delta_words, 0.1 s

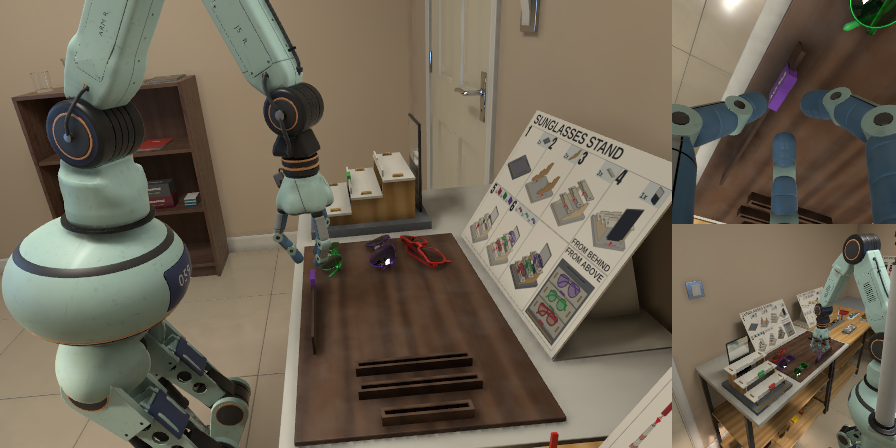R -76 378 750, 0 100 0, 100 0 3, 28, tips 0 -22 146, 19 11 147, -19 11 146. Base. Camera 473, -3 40 92, 100 9 0

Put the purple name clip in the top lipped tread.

R right 1 down 3 tipaway 0 close 1t500499500i500500500m500500500 B500500500
